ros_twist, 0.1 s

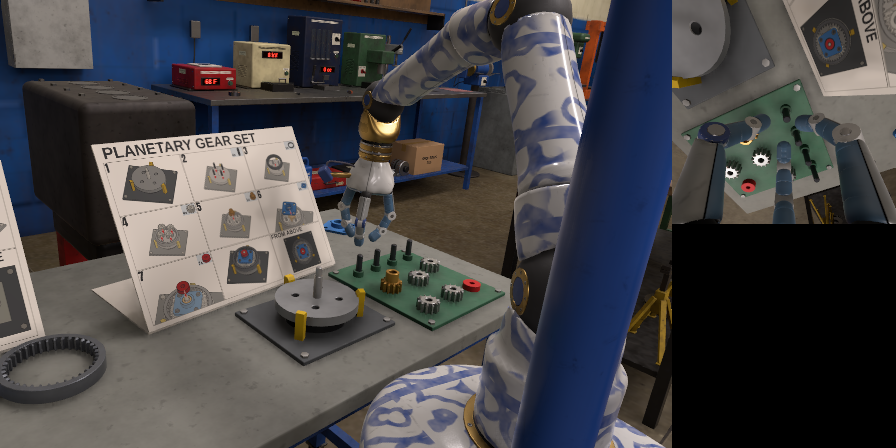R 565 -63 90, 4 5 -100, 78 -63 0, 32, tips 0 -26 146, 20 12 146, -20 12 146. Base. Camera -254 447 444, 83 -46 -33, -46 -88 7

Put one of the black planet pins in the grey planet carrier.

twist: {linear: {x: -0.003, y: 0.005, z: -0.006}, angular: {x: -0.05, y: 0.04, z: -0.08}}
gripper: {position: 0.035}
thumb: {thumb_x: 0.000, thumb_y: 0.000, thumb_z: 0.000}
index: {index_x: 0.000, index_y: 0.000, index_z: 0.000}
middle: {middle_x: 0.000, middle_y: 0.000, middle_z: 0.000}
cmd_vel: {linear: {x: 0.000, y: 0.000}, angular: {z: 0.00}}
